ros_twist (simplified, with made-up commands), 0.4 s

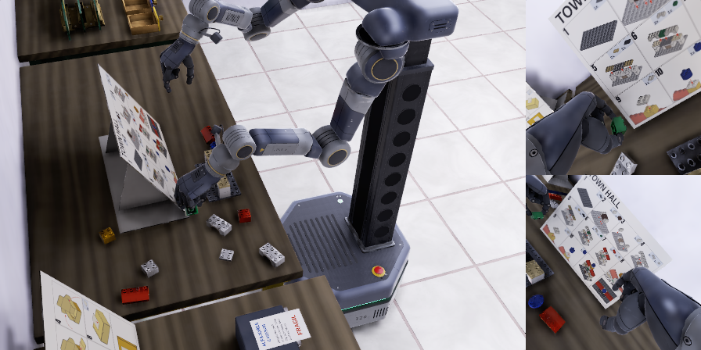R 524 -161 184, 0 0 -100, 94 35 0, 35, tips 15 12 124, 15 81 126, 6 44 75, -9 40 66, -21 39 59. L 574 222 71, 8 -4 -100, -100 -5 -7, 15, tips 15 -27 124, 16 -70 125, 7 -44 64, -10 -42 58, -21 -41 52. Base. Camera 732 1346 1243, -22 -69 -69, -96 29 1

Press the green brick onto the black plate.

right_twist: {linear: {x: 0.000, y: 0.000, z: 0.000}, angular: {x: 0.00, y: 0.00, z: 0.00}}
right_gripper: {position: 0.035}
right_thumb: {thumb_x: 0.000, thumb_y: 0.000, thumb_z: 0.000}
right_index: {index_x: 0.000, index_y: 0.000, index_z: 0.000}
right_middle: {middle_x: 0.000, middle_y: 0.000, middle_z: 0.000}
right_ring: {ring_x: 0.000, ring_y: 0.000, ring_z: 0.000}
right_little: {little_x: 0.000, little_y: 0.000, little_z: 0.000}
left_twist: {linear: {x: 0.041, y: 0.041, z: -0.014}, angular: {x: -0.69, y: -0.03, z: 0.15}}
left_gripper: {position: 0.000}
left_thumb: {thumb_x: 0.000, thumb_y: 0.000, thumb_z: 0.000}
left_index: {index_x: 0.000, index_y: 0.000, index_z: 0.000}
left_middle: {middle_x: 0.000, middle_y: 0.000, middle_z: 0.000}
left_ring: {ring_x: 0.000, ring_y: 0.000, ring_z: 0.000}
left_little: {little_x: 0.000, little_y: 0.000, little_z: 0.000}
cmd_vel: {linear: {x: 0.000, y: 0.000}, angular: {z: 0.000}}
